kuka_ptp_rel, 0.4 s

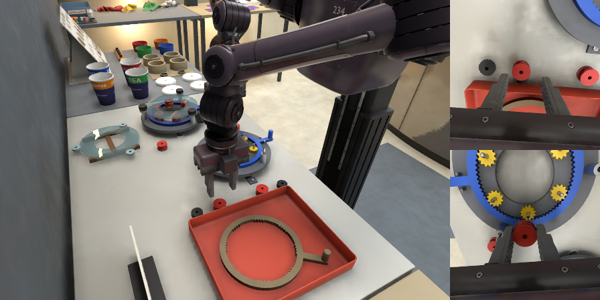R joints 112 25 -113 116 -70 12 89, 395 -71 97, -1 -1 -100, 100 0 -1, 31. L joints 109 30 -122 94 -66 15 62, 514 162 66, -1 0 -100, -100 -1 1, 46. Torso joints 716. Base. Camera 714 591 519, -35 -73 -59, -90 43 1

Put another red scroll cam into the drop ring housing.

R: PTP_REL {A1 -2.21, A2 -2.17, A3 -0.71, A4 -2.21, A5 1.00, A6 -1.72, A7 -0.03}
R: GRIP(16.1)
L: PTP_REL {A1 -2.14, A2 -0.35, A3 -0.72, A4 -1.68, A5 1.53, A6 -1.18, A7 -0.97}
